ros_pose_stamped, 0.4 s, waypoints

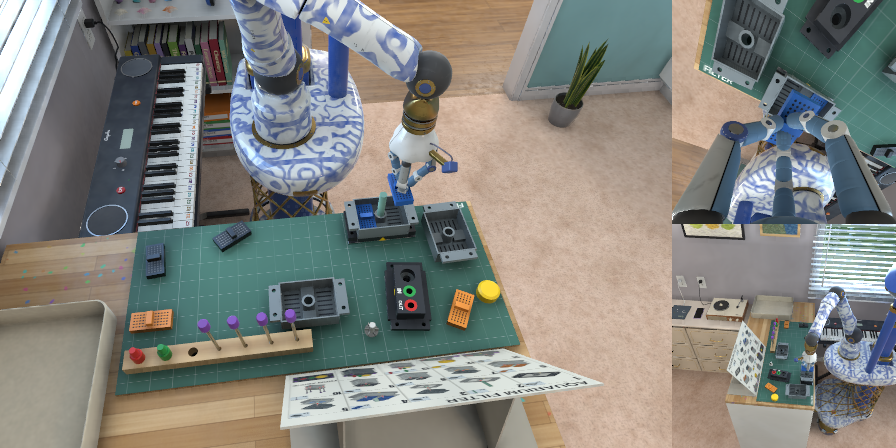R 352 237 161, 1 -1 -100, 0 -100 1, 7, tips 0 -9 145, 12 6 146, -11 6 145. Base. Camera 959 6 873, -59 9 -81, 12 99 2
pose: {position: {x: 0.3519, y: 0.2370, z: 0.1613}, orientation: {x: 1.000, y: 0.002, z: 0.007, w: 0.003}}
gripper: {position: 0.0069}
thumb: {thumb_x: 0.0000, thumb_y: -0.0093, thumb_z: 0.1454}
index: {index_x: 0.0116, index_y: 0.0057, index_z: 0.1459}
middle: {middle_x: -0.0106, middle_y: 0.0058, middle_z: 0.1454}
base: {forward: 0.0000, left: 0.0000, turn_left: 0.000}

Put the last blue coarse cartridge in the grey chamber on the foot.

pose: {position: {x: 0.3482, y: 0.2395, z: 0.1113}, orientation: {x: 1.000, y: 0.004, z: 0.003, w: 0.000}}
gripper: {position: 0.0000}
thumb: {thumb_x: 0.0000, thumb_y: 0.0038, thumb_z: 0.1381}
index: {index_x: -0.0099, index_y: -0.0037, index_z: 0.1324}
middle: {middle_x: 0.0092, middle_y: -0.0027, middle_z: 0.1329}
base: {forward: 0.0002, left: -0.0001, turn_left: 0.000}
